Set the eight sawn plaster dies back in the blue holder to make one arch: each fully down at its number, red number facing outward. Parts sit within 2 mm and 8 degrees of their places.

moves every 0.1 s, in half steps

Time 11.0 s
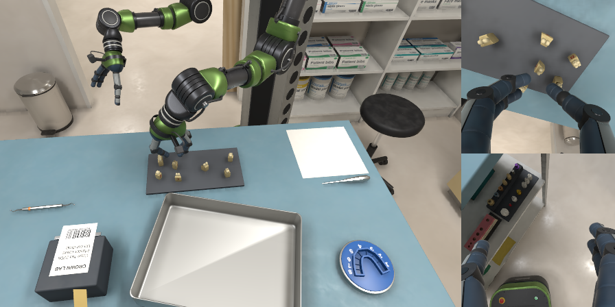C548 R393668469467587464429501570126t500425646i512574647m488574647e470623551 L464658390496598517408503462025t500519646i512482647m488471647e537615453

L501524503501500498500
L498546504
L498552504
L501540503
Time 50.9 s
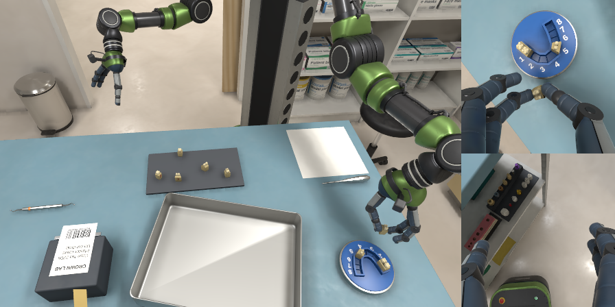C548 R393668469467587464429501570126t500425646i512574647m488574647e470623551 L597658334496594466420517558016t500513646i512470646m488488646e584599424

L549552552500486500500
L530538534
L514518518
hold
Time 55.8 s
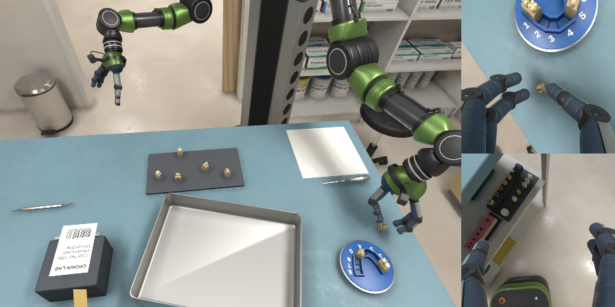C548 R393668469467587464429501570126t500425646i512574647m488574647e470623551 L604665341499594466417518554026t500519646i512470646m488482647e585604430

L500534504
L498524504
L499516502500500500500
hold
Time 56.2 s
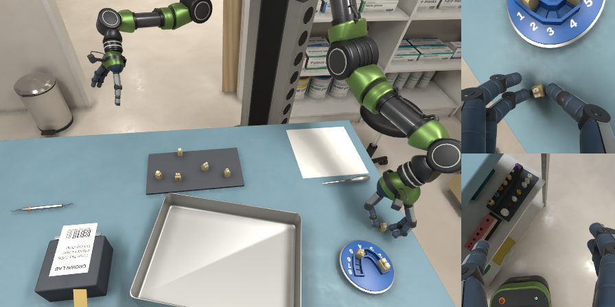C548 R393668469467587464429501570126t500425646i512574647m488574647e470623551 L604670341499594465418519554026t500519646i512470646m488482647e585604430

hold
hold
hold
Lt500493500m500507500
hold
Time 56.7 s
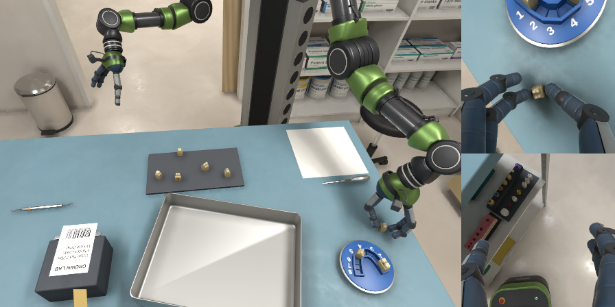C548 R393668469467587464429501570126t500425646i512574647m488574647e470623551 L604671341499594465418519554021t500516646i512470646m488485647e585604430

hold
Lt500498500
Lt500498499m500504499
Lt500497499m500505499
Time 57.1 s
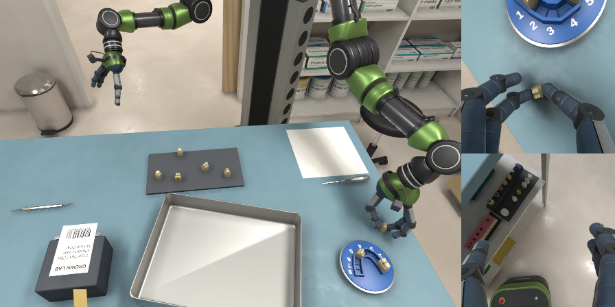C548 R393668469467587464429501570126t500425646i512574647m488574647e470623551 L604671341499594465418519554017t500513646i512470646m488487647e585604430

Lt500496499m500506499
Lm500507498
Lt500495498m500508497
hold
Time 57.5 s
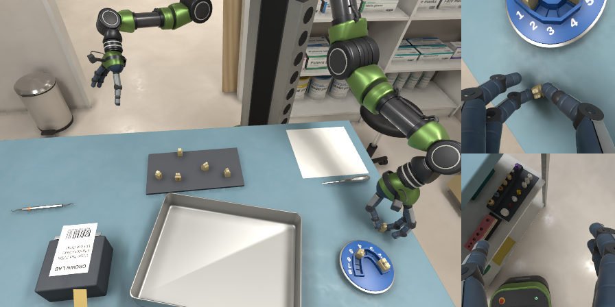C548 R393668469467587464429501570126t500425646i512574647m488574647e470623551 L604671341499594465418519554016t500513646i512470646m488488647e585604430

hold
L500488504
L500476504
L501462503
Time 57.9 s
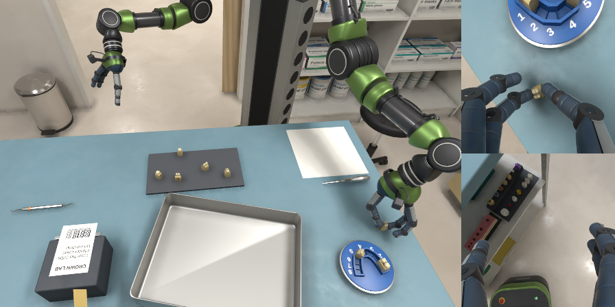C548 R393668469467587464429501570126t500425646i512574647m488574647e470623551 L604668342499594465418519554016t500512645i512470646m488488647e585604430

L499452502
L498442499498498499500
L490434493498496499500
L471440473500498500500
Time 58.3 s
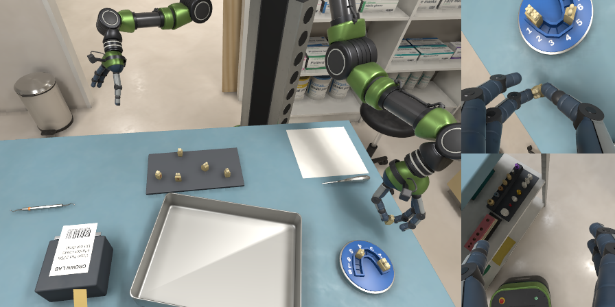C548 R393668469467587464429501570126t500425646i512574647m488574647e470623551 L603658340500594465417519552016t500512645i512470646m488488647e584605431

L448452447504500500500
L429470429507508499500
L419486422508516497500
L422496426504520497500
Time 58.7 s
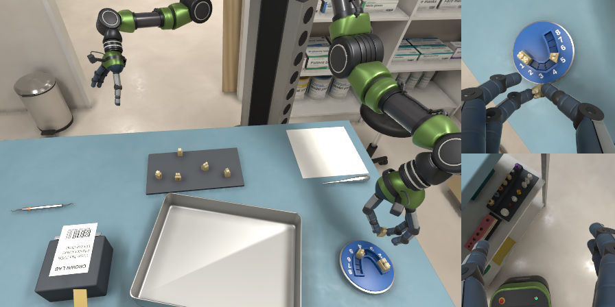C548 R393668469467587464429501570126t500425646i512574647m488574647e470623551 L590654328499595469421518558016t500512645i512470646m488488647e581597420

L429500436499518497500
L443510451494514499500
L460518468493510501500
L478514485
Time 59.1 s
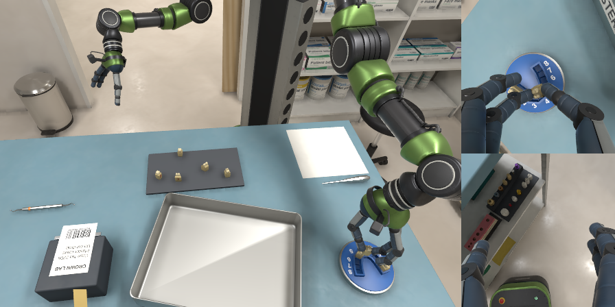C548 R393668469467587464429501570126t500425646i512574647m488574647e470623551 L580656319496594467426520564016t500512645i512470646m488488647e578587410

hold
L497500501
hold
hold
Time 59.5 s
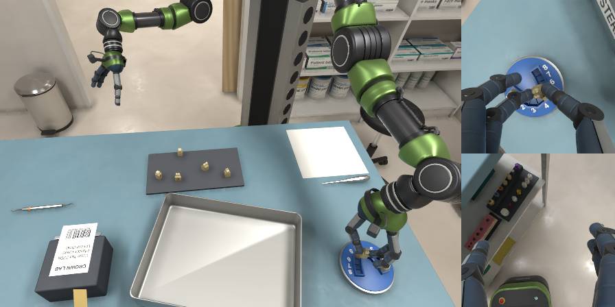C548 R393668469467587464429501570126t500425646i512574647m488574647e470623551 L580657318496594466426520564016t500512645i512470646m488488647e577586409

L500506504497502496500
L500516504499502493500
L498526504
L498530504499500497500
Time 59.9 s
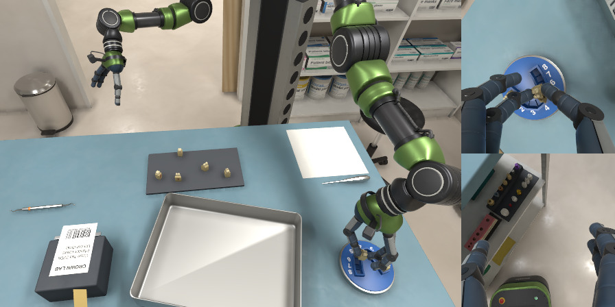C548 R393668469467587464429501570126t500425646i512574647m488574647e470623551 L580661318498594466427522565016t500512645i512470646m488488647e577586409

L498528504
L500522504
L501516503
L500512504
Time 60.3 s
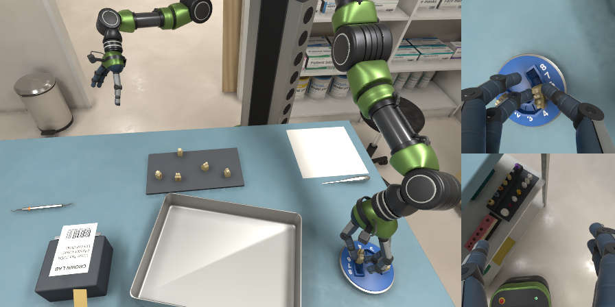C548 R393668469467587464429501570126t500425646i512574647m488574647e470623551 L580665318499594466427523565016t500512645i512470646m488488647e577584408

L500506504
hold
Lt500500501m500501499
hold
Lm500502498
Lt500508499i500508500m500491499
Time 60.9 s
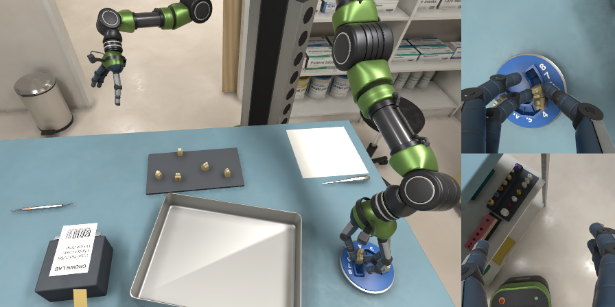C548 R393668469467587464429501570126t500425646i512574647m488574647e470623551 L580666318499594466427523565017t500513646i512470646m488487647e577584407

Lt500513498i500512500
Lt500512498m500490499
Lt500504500i500506500m500487500
Lt500497501m500490501
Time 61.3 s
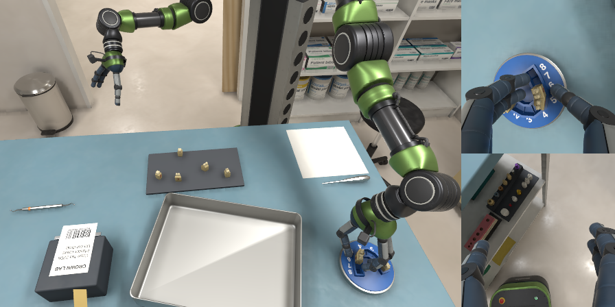C548 R393668469467587464429501570126t500425646i512574647m488574647e470623551 L580666318499594466427523565030t500525645i512482646m488474646e577584407

Lt500495501m500494501
Lt500495500
hold
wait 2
L499484502
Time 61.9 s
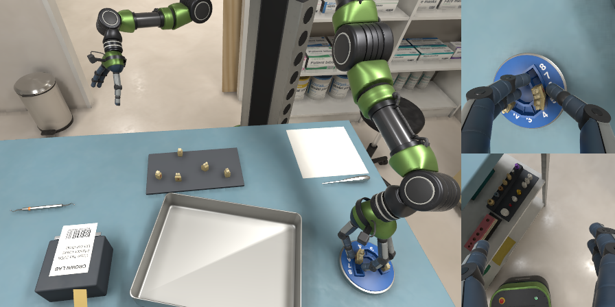C548 R393668469467587464429501570126t500425646i512574647m488574647e470623551 L580666318499594466427523565026t500519645i512482646m488471647e577584407

L498468504
L494450504502498501500
L485438508503494504500
L456436515504488506500
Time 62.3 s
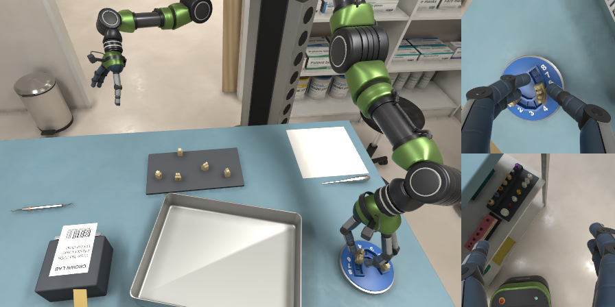C548 R393668469467587464429501570126t500425646i512574647m488574647e470623551 L579659318498594466426522564026t500519645i512482646m488471647e576587410

L422442525503484508500
L394454532500482509500
L383466538500482509500
L377480542499484511500
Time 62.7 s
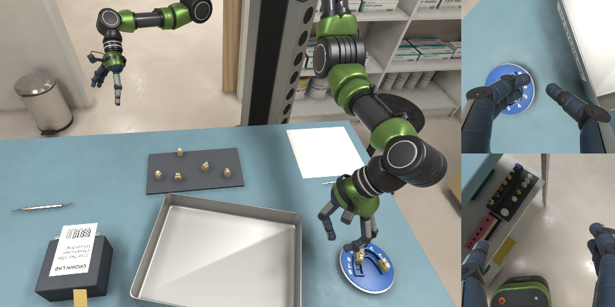C548 R393668469467587464429501570126t500425646i512574647m488574647e470623551 L562650323497594467419517556026t500519645i512482646m488471647e569597418

L376490544499484511500
L377496546499484511500
L378498549499484511500
L379500552502484510500
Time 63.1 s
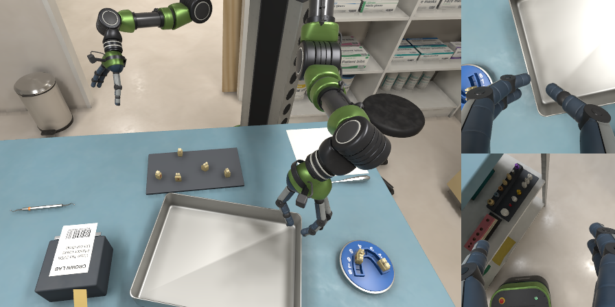C548 R393668469467587464429501570126t500425646i512574647m488574647e470623551 L540649331495594467413512547026t500519645i512482646m488471647e560606427

L378502553504484511500
L380500554507484510500
L382500555511486510500
L383498558514484507500
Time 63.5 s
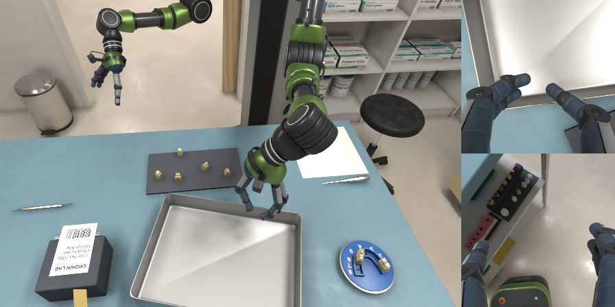C548 R393668469467587464429501570126t500425646i512574647m488574647e470623551 L518649341493595470408506538026t500519645i512482646m488471647e553610435

L384498559517484506500
L383496560521484503500
L385496561524484500500
L386498564529482496500
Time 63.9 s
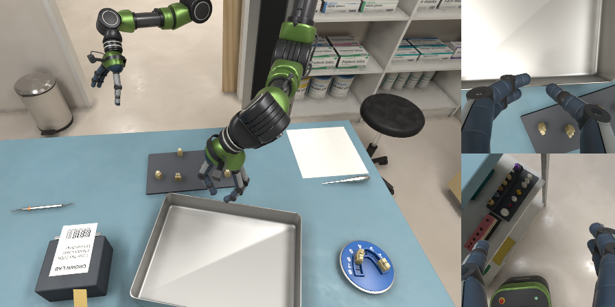C548 R393668469467587464429501570126t500425646i512574647m488574647e470623551 L496649352494598482404500529026t500519645i512482646m488471647e545610437

L387500566530482492500
L387500566532480488500
L389500567533480487500
L390506570533480482500
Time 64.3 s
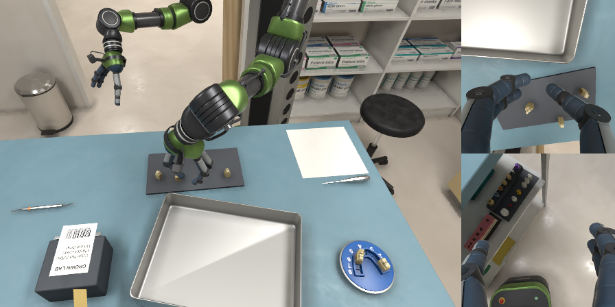C548 R393668469467587464429501570126t500425646i512574647m488574647e470623551 L476650364503600501401503517026t500519645i512482646m488471647e534606435

L394512570533480480500
L406528564529482480500
L421542556526482481500
L442550544520484485500
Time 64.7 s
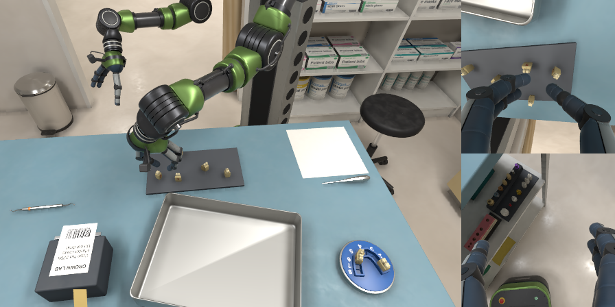C548 R393668469467587464429501570126t500425646i512574647m488574647e470623551 L460654375513597520401512507026t500519645i512482646m488471647e522598432

L461548531514488489500
L481532518507494494500
hold
hold
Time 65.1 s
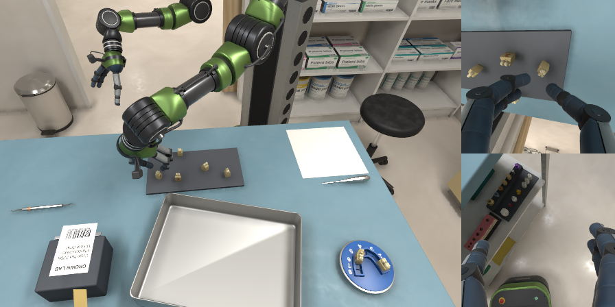C548 R393668469467587464429501570126t500425646i512574647m488574647e470623551 L453661381519594529402519502026t500519645i512482646m488471647e516593430

hold
hold
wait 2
L504500502
hold
